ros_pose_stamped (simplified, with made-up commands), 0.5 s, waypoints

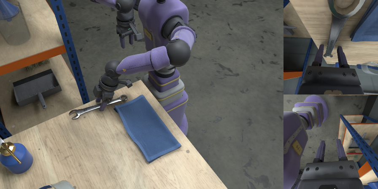R 251 48 1028, 0 0 -100, 99 11 0, 30. L 455 196 918, 40 -5 -91, 12 99 0, 36. Camera 597 753 1661, -32 -54 -78, -86 51 0
right_pose: {position: {x: 0.2509, y: 0.0483, z: 1.0276}, orientation: {x: 0.666, y: 0.746, z: 0.001, w: 0.002}}
right_gripper: {position: 0.0304}
left_pose: {position: {x: 0.4549, y: 0.1963, z: 0.9185}, orientation: {x: 0.061, y: 0.976, z: -0.013, w: 0.207}}
left_gripper: {position: 0.0361}

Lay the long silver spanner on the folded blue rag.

right_pose: {position: {x: 0.2509, y: 0.0482, z: 1.0274}, orientation: {x: 0.666, y: 0.746, z: 0.001, w: 0.002}}
left_pose: {position: {x: 0.4542, y: 0.1956, z: 0.9156}, orientation: {x: 0.061, y: 0.976, z: -0.010, w: 0.209}}
left_gripper: {position: 0.0001}
